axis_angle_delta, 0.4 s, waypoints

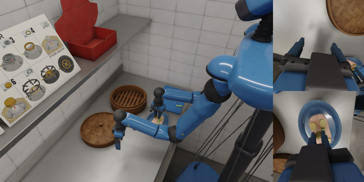R 458 89 69, -1 -1 -100, -99 -16 1, 21. L 479 446 121, 4 2 -100, 50 -87 0, 94. Base. Camera -106 947 1155, 51 -57 -64, -75 -66 -1

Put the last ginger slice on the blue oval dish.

right position: -0.5 6.1 0.1; rotation: 0.03 -0.04 1.00 6.3; gripper: 2.1
left position: 0.0 0.0 0.0
base: 0.0 0.0 0.0
